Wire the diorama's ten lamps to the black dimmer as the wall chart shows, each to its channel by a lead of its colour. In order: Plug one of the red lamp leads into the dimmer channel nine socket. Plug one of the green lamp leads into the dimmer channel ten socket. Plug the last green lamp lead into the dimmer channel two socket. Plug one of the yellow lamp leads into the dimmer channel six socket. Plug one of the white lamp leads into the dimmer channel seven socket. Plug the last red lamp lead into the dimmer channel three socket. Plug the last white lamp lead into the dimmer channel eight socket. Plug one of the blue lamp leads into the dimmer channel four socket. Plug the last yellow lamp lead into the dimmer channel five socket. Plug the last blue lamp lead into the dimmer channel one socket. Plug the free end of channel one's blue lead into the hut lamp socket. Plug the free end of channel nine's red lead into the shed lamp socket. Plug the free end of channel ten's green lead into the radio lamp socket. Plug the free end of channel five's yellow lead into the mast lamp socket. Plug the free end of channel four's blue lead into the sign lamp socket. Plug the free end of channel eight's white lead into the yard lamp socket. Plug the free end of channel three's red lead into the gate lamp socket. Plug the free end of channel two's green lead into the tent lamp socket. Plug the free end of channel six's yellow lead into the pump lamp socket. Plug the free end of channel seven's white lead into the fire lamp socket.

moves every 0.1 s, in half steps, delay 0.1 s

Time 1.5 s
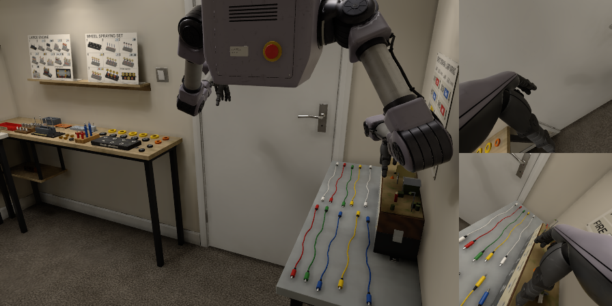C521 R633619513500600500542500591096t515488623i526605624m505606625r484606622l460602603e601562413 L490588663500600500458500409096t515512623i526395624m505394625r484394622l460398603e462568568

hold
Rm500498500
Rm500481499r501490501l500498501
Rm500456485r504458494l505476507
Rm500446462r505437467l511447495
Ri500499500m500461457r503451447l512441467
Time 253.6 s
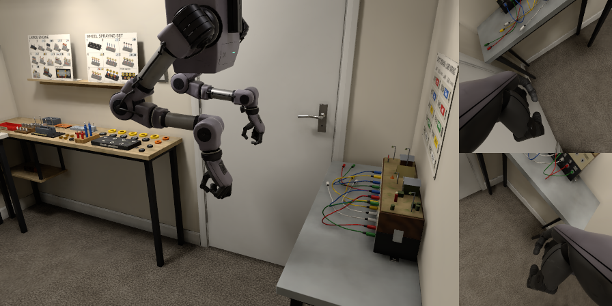C521 R488630496451587507585549482010t515529608i522564610m505543574r489540566l473538559e419560525 L518630632453588513415452521011t515472608i522436610m505456574r489460566l473462559e440559639

B495542576
B496540572
L500500498 B496539569
B496536564
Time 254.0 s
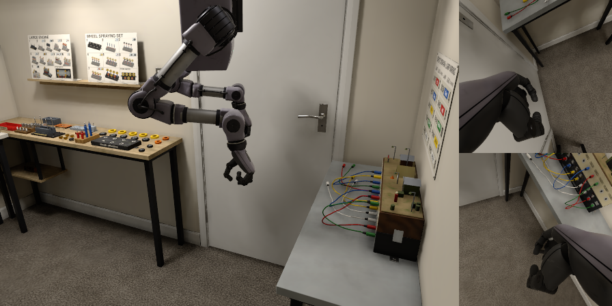C521 R506630517451587496587549502010t515529608i522564610m505543574r489540566l473538559e432560530 L504630657452588502412452501011t515472608i522436610m505456574r489460566l473462559e427559646

B497532559
B497529554
B498527547
B498523541
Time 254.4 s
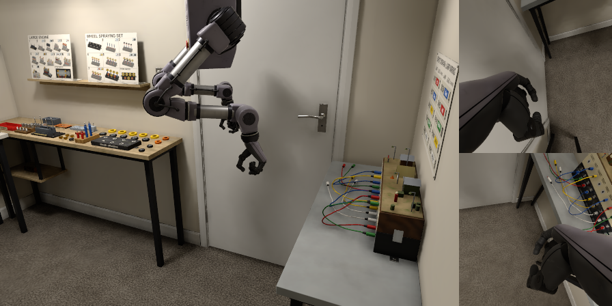C521 R515630536453587488586549517010t515529608i522564610m505543574r489540566l473538559e440560535 L490630673452588494414452486011t515472608i522436610m505456574r489460566l473462559e416559649

B499519534
B499515528
B500511519
B500507512
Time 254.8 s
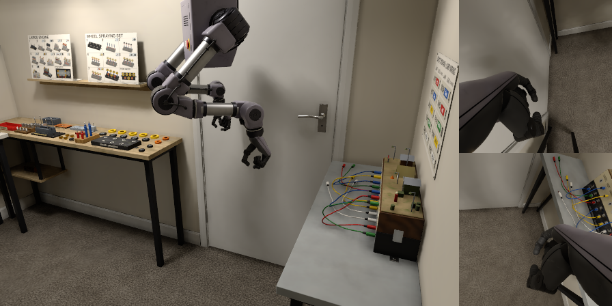C521 R519630547454587483584549525010t515529608i522564610m505543574r489540566l473538559e443560538 L481630681453588490415452478011t515472608i522436610m505456574r489460566l473462559e411559650

B500503505
hold
hold
hold
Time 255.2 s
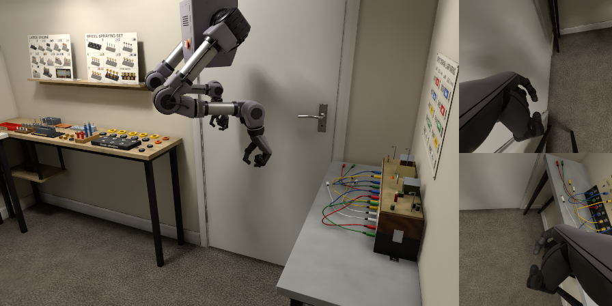C521 R520630549454587482583549527010t515529608i522564610m505543574r489540566l473538559e444560539 L479630682453588489416452476011t515472608i522436610m505456574r489460566l473462559e410559650

hold
R518510502501508496500
R540524506502518492500
R567538513503528486500
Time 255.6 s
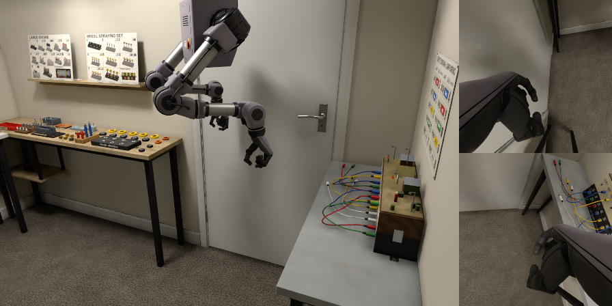C521 R522632549455588485585547523010t515529608i522564610m505543574r489540566l473538559e445561539 L479630682453587489416452476011t515472608i522436610m505456574r489460566l473462559e410559650

R591546516507538481500
R613550520510546478500
R631550520511552474500
R639542520514552470500
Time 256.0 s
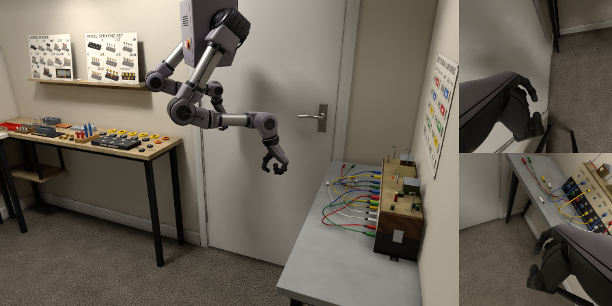C521 R548644554468595505595532494010t515529608i522564610m505543574r489540566l473538559e461574541 L479630682453588489416452476011t515472608i522436610m505456574r489460566l473462559e410559650

R642534519517550471500
R644524517520548470500
R646516520522546470500
R636506517523542473500
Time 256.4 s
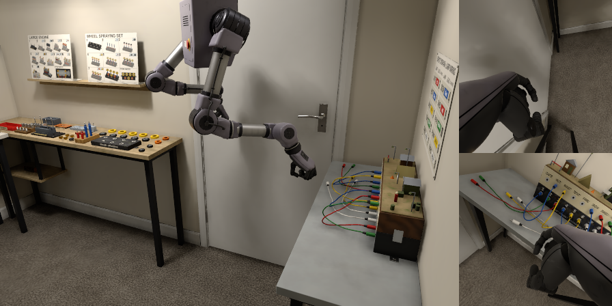C521 R575649558490597523593518467010t515529608i522564610m505543574r489540566l473538559e475581543 L479630682453588489416452476011t515472608i522436610m505456574r489460566l473462559e410559650

R618500513522536477500
R590508510517528482500
R562518507512518486500
R530526505506510491500
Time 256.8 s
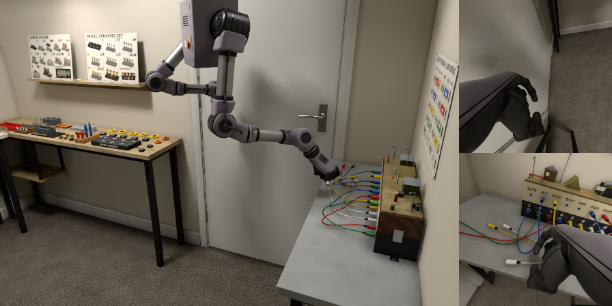C521 R600651562512592538584511447010t515529608i522564610m505543574r489540566l473538559e494586547 L479630682453588489416452476011t515472608i522436610m505456574r489460566l473462559e410559650

R508526500503504497500
R500516502
R500506500
hold
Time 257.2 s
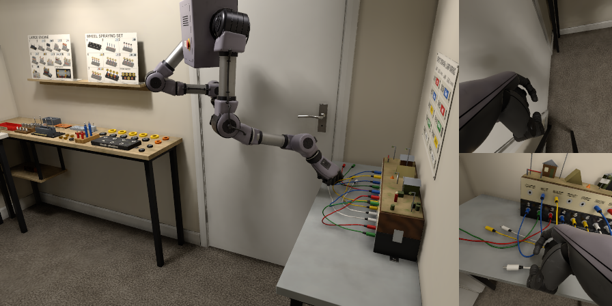C521 R602655562514591539583510446010t515529608i522564610m505543574r489540566l473538559e496586548 L479630682453588489416452476011t515472608i522436610m505456574r489460566l473462559e410559650

hold
hold
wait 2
R502514515500496500500
R505528528500494500500
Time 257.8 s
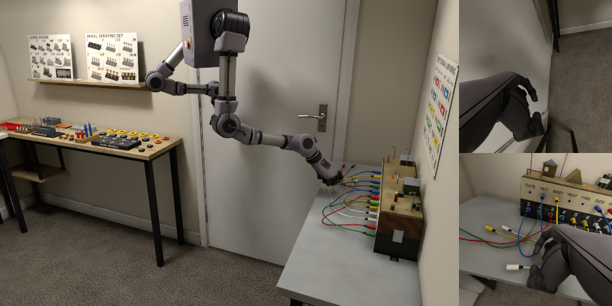C521 R602655562514591539583510446010t515529608i522564610m505543574r489540566l473538559e496586548 L479630682453588489416452476011t515472608i522436610m505456574r489460566l473462559e410559650

R506536532500494500500
R505538528498494500500
R502534517
R500524506
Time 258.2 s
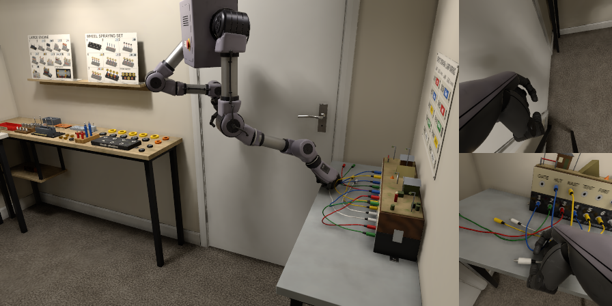C521 R603664569512591539586510450010t515529608i522564610m505543574r489540566l473538559e500587554 L479630682453588489416452476011t515472608i522436610m505456574r489460566l473462559e410559650

R500514500
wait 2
R498506500t500501500i500499500
R498508500t500504500i500496500
hold
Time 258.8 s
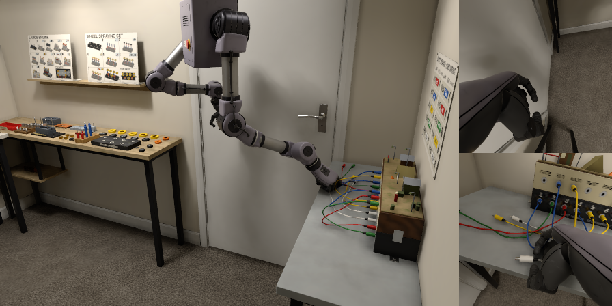C521 R603665569513591539586509450009t516529608i522563609m505543574r489540566l473538559e501587555 L479630682453588489416452476011t515472608i522436610m505456574r489460566l473462559e410559650

Ri500496501
Rt500502501i500496501
R496508501501500502500i500496501
Rt500503500i500495500
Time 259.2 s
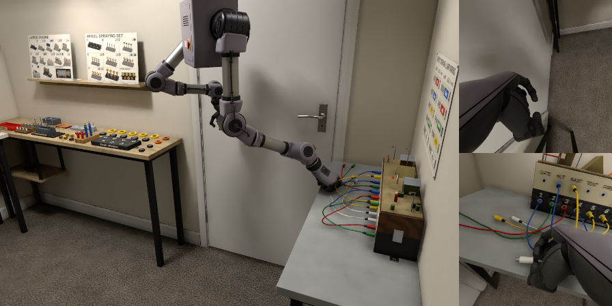C521 R603665569513591538586509450004t516532608i522560609m505543574r489540566l473538559e501587555 L479630682453588489416452476011t515472608i522436610m505456574r489460566l473462559e410559650

Ri499495500
R493508502t499503500i499495500
Rt499503500i499495500
Rt499503500i499495500
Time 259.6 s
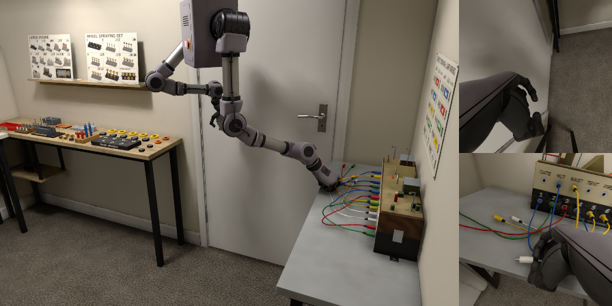C521 R604665569513591539586509450000t516535608i522555610m505543574r489540566l473538559e501587555 L479630682453588489416452476011t515472608i522436610m505456574r489460566l473462559e410559650

Rt500501500i500498499
R492506500t501505498i500495497m500500498r500501498l500500499
R484496498500508502500t501508497i499492495m500500497r500500497l500500497
R475484494500520500500t501509497i499491495m500500497r500500497
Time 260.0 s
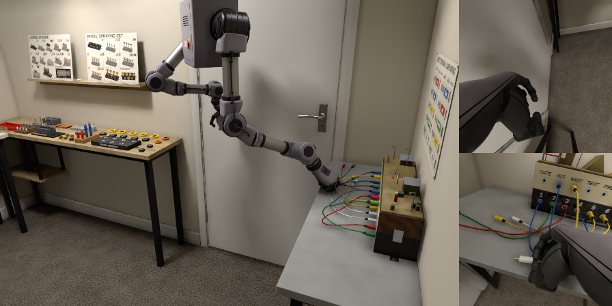C521 R603665569513591539586510449000t516537607i521554609m505544573r489540565l473538558e500587555 L479630682453588489416452476011t515472608i522436610m505456574r489460566l473462559e410559650

R462478486500534500500t501508497m500500497r500500497l500500498
R451478480500548500500i500491495m500500497r500500497l500500498
R442482477500556500500m500500497r500500497l500500498
R440482477500562500500t502508497m500500497r500500497l500500498
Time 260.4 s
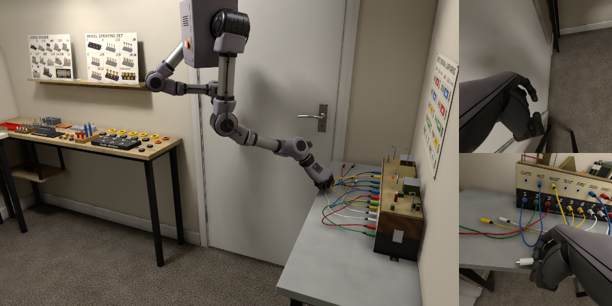C521 R596661566521591535572510431000t514538608i521552609m505544570r489540562l473538556e492586556 L479630682453587489416452476011t515472608i522436610m505456574r489460566l473462559e410559650

R443474465502564500500
R451462449501562502500m500500497r500501497l500501498
R466444423502556507500
R479428404504554509500t503508496i499491495m500500497r500501498l500501498
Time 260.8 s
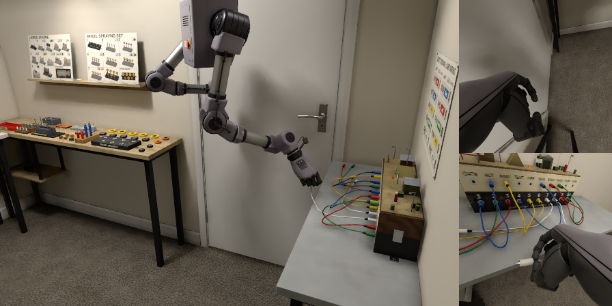C521 R584655558534591523534511407000t514538608i521552609m505544566r488541558l473538553e482584559 L479630682453587489416452476011t515472608i522436610m505456574r489460566l473462559e410559650

R490424392505546512500
R498428390505540514500t503509496m500501498r500502499l500501499
R503438381504540516500
R503450373506544516500
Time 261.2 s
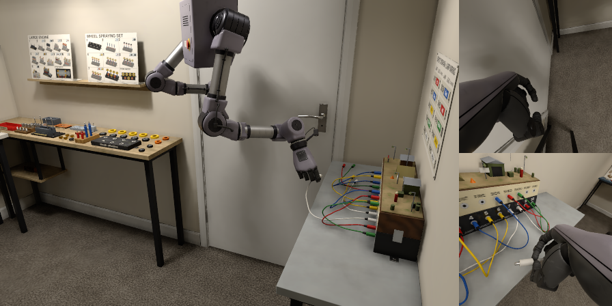C521 R581640536534593515498516401000t514538608i521552610m505544563r488542556l472539551e484583543 L479630682453587488416452476011t515472608i522436610m505456574r489460566l473462559e410559650

R502470369508544516500
R502484367508544516500
R503492365506546516500
R504496367506546516500
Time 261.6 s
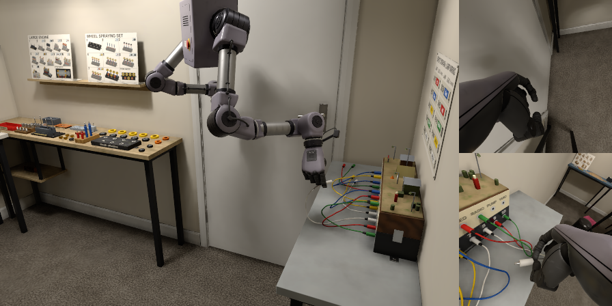C521 R581633504527596509461520410000t514538608i521552610m505545563r488543556l472540551e500568504 L479630682453588488416452476011t515472608i522436610m505456574r489460566l473462559e410559650

R511504375507548514500
R519510391505550512500
R525516432502542507500
R527520467501530502500
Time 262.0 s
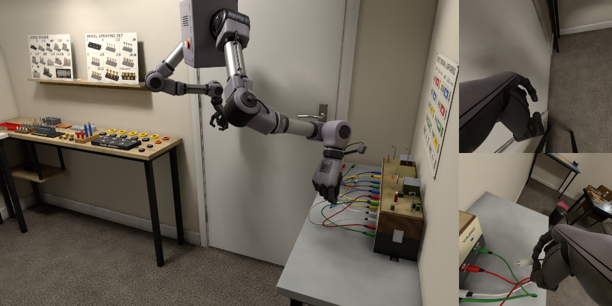C521 R584635479521598505430518431000t514538608i521552610m505545563r488543556l472540551e514560496 L479630682453588489416452476011t515472608i522436610m505456574r489460566l473462559e410559650

R516516492500516502500
hold
Rt503508497l500501500
Rt503505498i500494497
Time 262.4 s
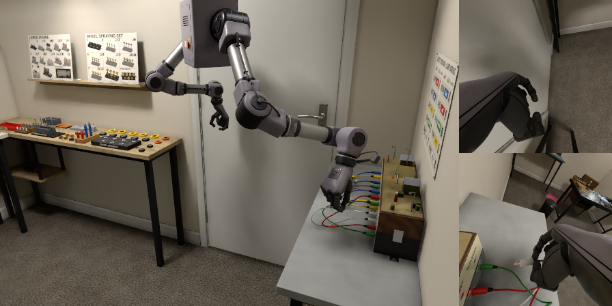C521 R587637476520598503423518439000t514538608i521552610m505545563r488543556l472540551e518562500 L479630682453588489416452476011t515472608i522436610m505456574r489460566l473462559e410559650

Rt503504498i500495497m500500501
Rt502504498r500499501
Rl500499501
Rm500500501
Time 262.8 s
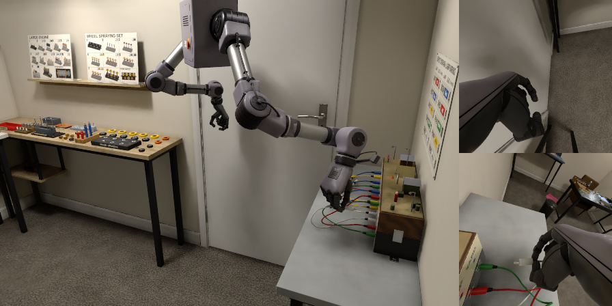C521 R587637476520598503423518439000t514538608i521552610m505545563r488543556l472541551e518563500 L479630682453588489416452476011t515472608i522436610m505456574r489460566l473462559e410559650

hold
hold
hold
R521510489497512495500
R544518480492520490500
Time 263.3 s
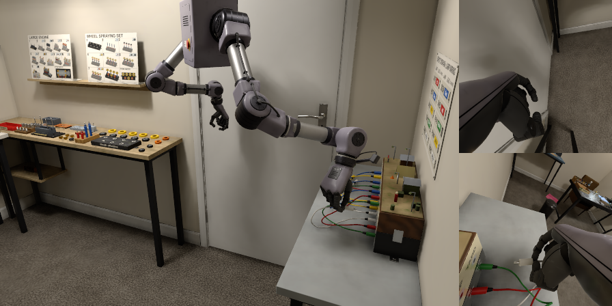C521 R587637476520598503423518439000t514538608i521552610m505545564r488542557l472540552e518563500 L479630682453588489416452476011t515472608i522436610m505456574r489460566l473462559e410559650

R553516478494514490500t502505498
R544512480t502506497i499494496
R535506482498502500500t502507497i499493496m500500499l500500499
R527502490t502508497i499492495r500501499
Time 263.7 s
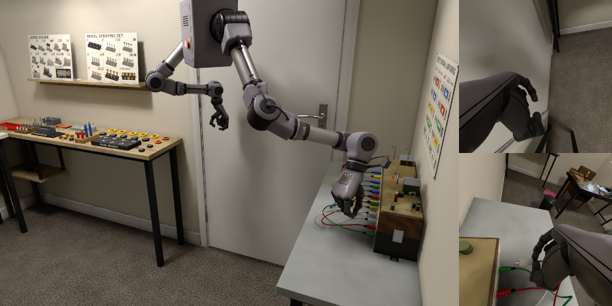C521 R596640472525597498419520446000t514538608i521552610m505545564r488542557l472540552e528566508 L479630682453588489416452476011t515472608i522436610m505456574r489460566l473462559e410559650

R518500492t502509496i499491494l500501499
R510500494t503508497i500492495
R509500496t503505498i500495497
R509498496t503504498r500500501
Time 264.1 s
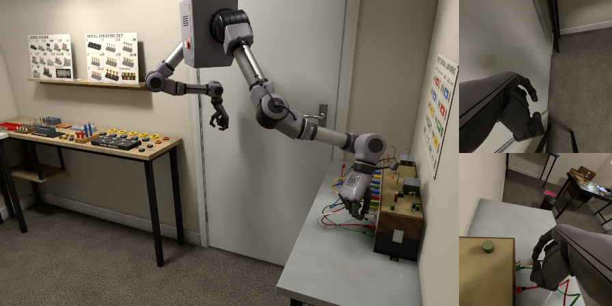C521 R600641470525597498418520446000t514538608i521551610m505545563r488543556l472540551e535566511 L479630682453588489416452476011t515472608i522436610m505456574r489460566l473462559e410559650

R509498496r500499501l500499501
R511496497t502505498m500500501
Rt502506498i499493496
Rt503507497m500500499
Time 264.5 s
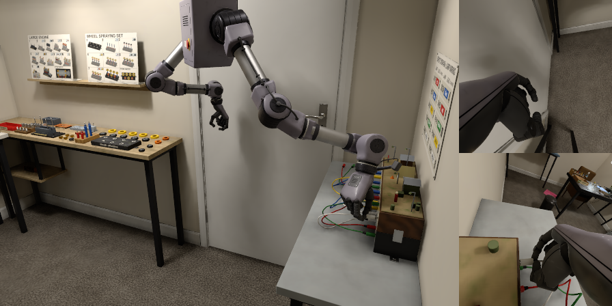C521 R602641470525597498418520446000t514538608i521552610m505545563r488542557l472540552e537566512 L479630682453587489416452476011t515472608i522436610m505456574r489460566l473462559e410559650

Ri499491494r500501499l500501499
Rt503508496i499490494
R507496498t503509495i499489493
R511496497
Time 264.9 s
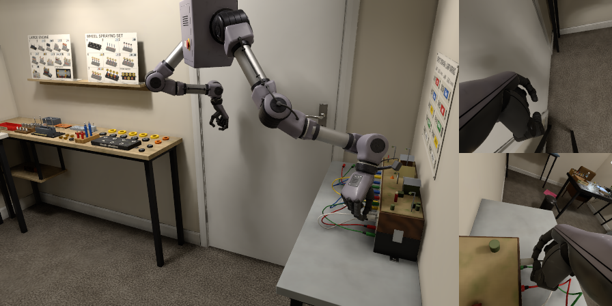C521 R602641470525597497418520446000t513539608i521552611m505545563r488543556l472540551e537566512 L479630682453587489416452476011t515472608i522436610m505456574r489460566l473462559e410559650

R516498496
R517496496
R518494494
R518492494
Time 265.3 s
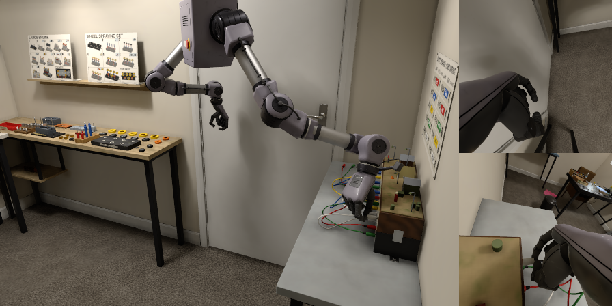C521 R602641469524597497418519446000t512540607i521553611m505545562r488543556l472540551e539566514 L478630682453587489416452476011t515472608i522436610m505456574r489460566l473462559e410559650

R520490495
hold
R522490495
hold
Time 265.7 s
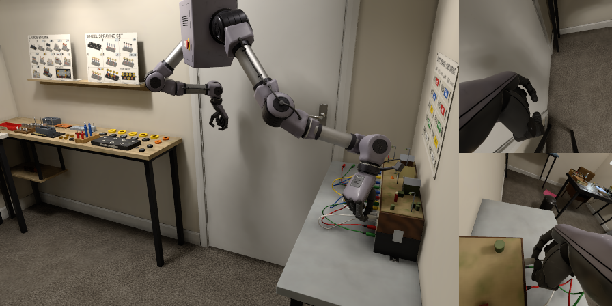C521 R603641469524597497418519447000t512541607i521553611m505545562r488543556l472540551e540565514 L478630682453587489416451476011t515472608i522436610m505456574r489460566l473462559e410559650

R519488497
hold
hold
hold
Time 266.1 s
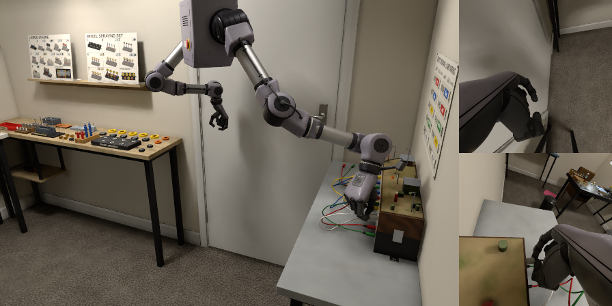C521 R604640469524597497418519447000t512541607i521553611m505545562r488543556l472540551e541565514 L478630682453587489416451476011t515472608i522436610m505456574r489460566l473462559e410559650

R506496500t502504499i499494497
R498500501500500500500t500501500i500499500
Rt500499500i500501500
R498498501
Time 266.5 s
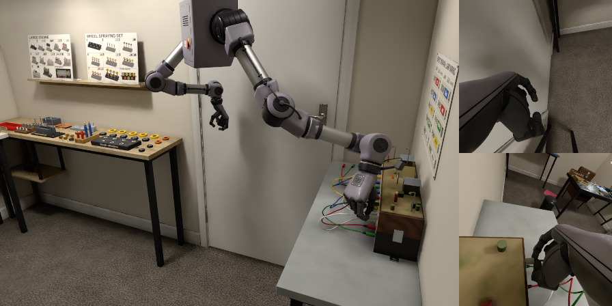C521 R603640469525597497418519446000t512540608i521553611m505545562r488543556l472540551e540566514 L479630682453587489416452476011t515472608i522436610m505456574r489460566l473462559e410559650

R486482507500498500500t500499499i500501499
R470462513500492500500t500498500
R451462531500478498500t500495500i500505499m500500501r500499501l500500501
R437468552500462498500t502491501i501508500m500499506r500498505l500499504
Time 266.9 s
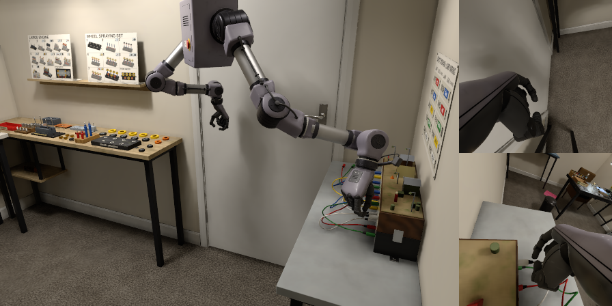C521 R601636470525597497419519445000t512539607i522555611m505545562r488543556l472540551e533565509 L479630682453587489416452476011t515472608i522436610m505456574r489460566l473462559e410559650

R456482578499450498500t503491501i501508500r500497506l501497505
R493492595496444493500t502495501m500500506r500498506l501498506
R520498608495440488500t501498500i500502499m500500506r500499505
R533500609495438488500m500500505r500500504l500500503
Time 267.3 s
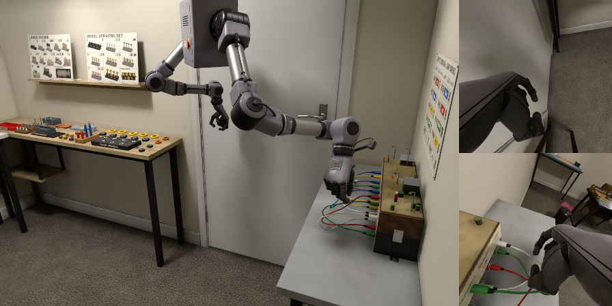C521 R593631485528596504442520421009t514529608i522564610m505544569r489540562l473538556e513565501 L479630682453587489416452476011t515472608i522436610m505456574r489460566l473462559e410559650

R538500604495440488500t501500500
R539500607493440486500
R539500607493440486500m500500501
R541500607493440488500
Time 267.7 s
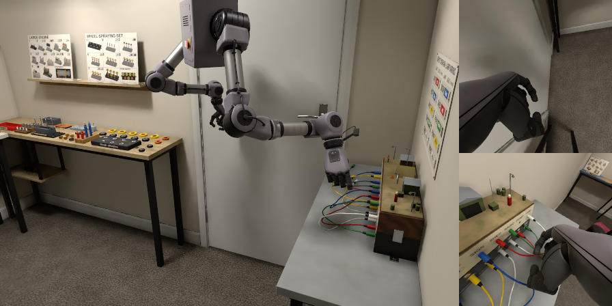C521 R601631511532594514490518402010t515529608i522564609m505544574r489540566l473538559e506578520 L479630682453587489416452476011t515472608i522436610m505456574r489460566l473462559e410559649

R540500605493440488500
R535500597493444486500
R531500584495452488500
R522500559498466493500
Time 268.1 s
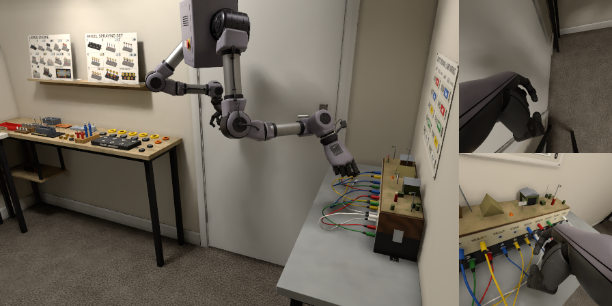C521 R610631533532592523533512406010t515529608i522564609m505544574r489540566l473538559e504584535 L479630682453587489416452476011t515472608i522436610m505456574r489460566l473462559e410559649

R514500534499480496500
hold
hold
hold
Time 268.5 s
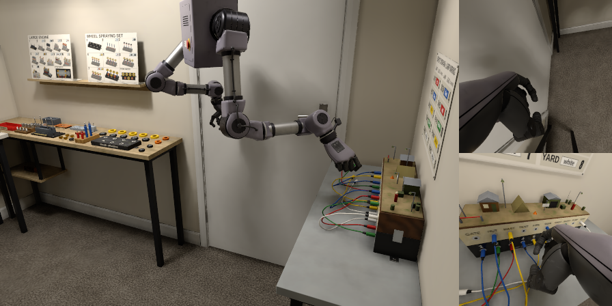C521 R612631540531591526544510411010t515529608i522564609m505544574r489540566l473538559e504585538 L479630682453587489416452476011t515472608i522436610m505456574r489460566l473462559e410559650

hold
B500500507
B501501521
B503502539
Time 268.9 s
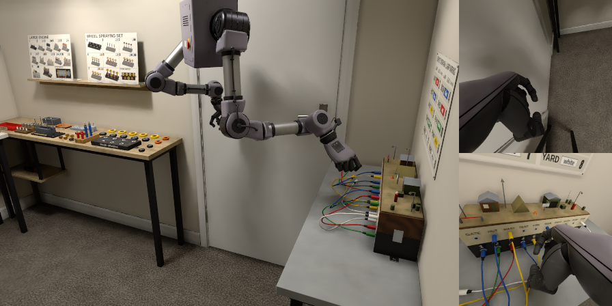C521 R612631540531591526545510411010t515529608i522564609m505544574r489540566l473538559e504585538 L478630682453587488416452476011t515472608i522436610m505456574r489460566l473462559e410559649

B504504553
B504504562
B504504567
B504504564
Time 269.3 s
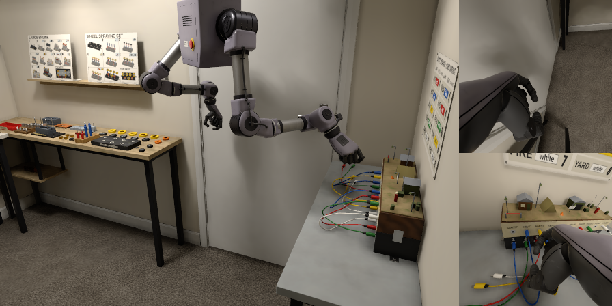C521 R623631567527591531559510420010t515529608i522564609m505544574r489540566l473538559e519585547 L467630683456588480421452462011t515472608i522436610m505456574r489460566l473462559e404559637

B503504557
B502503544
B502502530
B501501512
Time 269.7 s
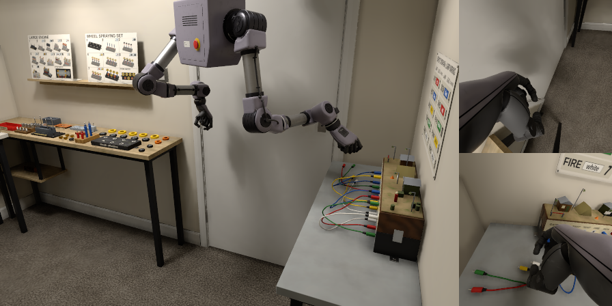C521 R629631592521591535571510430010t515529608i522564609m505544574r489540566l473538559e528585555 L456630682460588474428452450011t515472608i522436610m505456574r489460566l473462559e401559628

hold
hold
hold
hold
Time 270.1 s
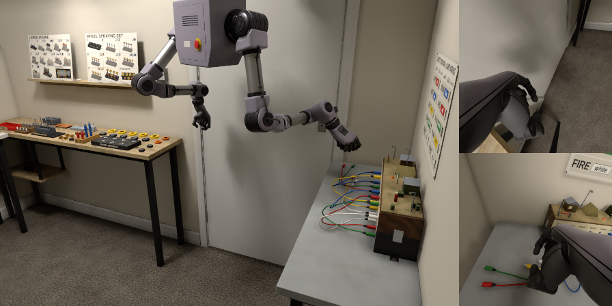C521 R629631593521591535572510431010t515529608i522564609m505544574r489540566l473538559e528585555 L455630682460588473429452449011t515472608i522436610m505456574r489460566l473462559e401559628

hold
R504524522
R510552546
R514580572
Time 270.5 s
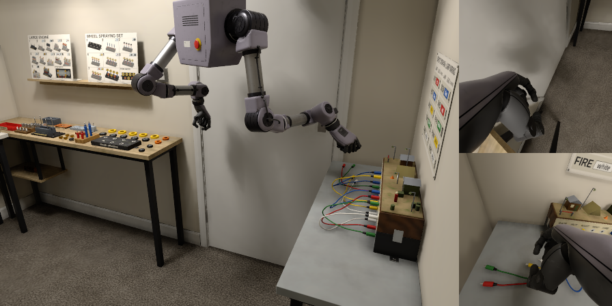C521 R630635596521591535572510431010t515529608i522564609m505544574r489540566l473538559e528585557 L455630682460587473429452449011t515472608i522436610m505456574r489460566l473462559e402559628

R517594582500498500500
R514584577
R509558554
R505532528
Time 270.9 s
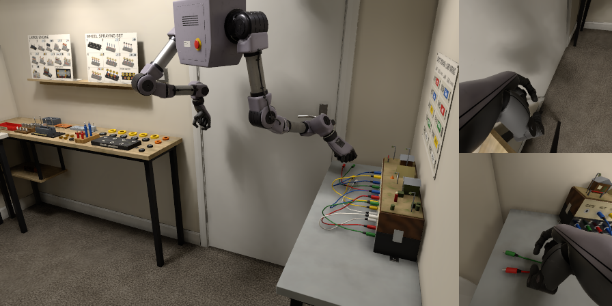C521 R633652612520591535573510432010t515529608i522564609m505544574r489540566l473538559e533586576 L455630682460588473429452449011t515472608i522436610m505456574r489460566l473462559e402559628

hold
R500502500
hold
hold
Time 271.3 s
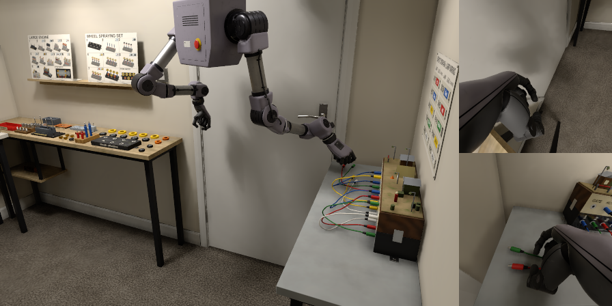C521 R633655614520591535572510432010t515529608i522564609m505544574r489540566l473538559e535586580 L455630682460588473429452449011t515472608i522436610m505456574r489460566l473462559e402559628

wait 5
R501500498
hold
hold
hold
R504526512500504500500
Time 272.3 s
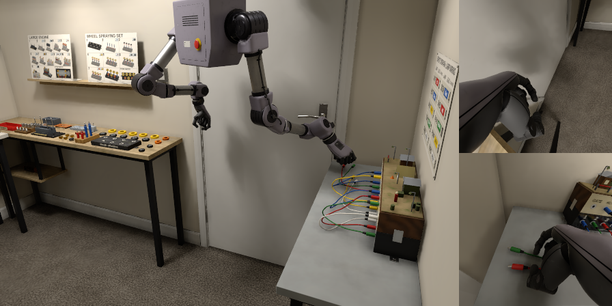C521 R634655614520591535572510432010t515529608i522564609m505544574r489540566l473538559e535586580 L455630682460588473429452449011t515472608i522436610m505456574r489460566l473462559e401559628

R506550523500508500500
R503550524500508500500
R499540512
R501522503
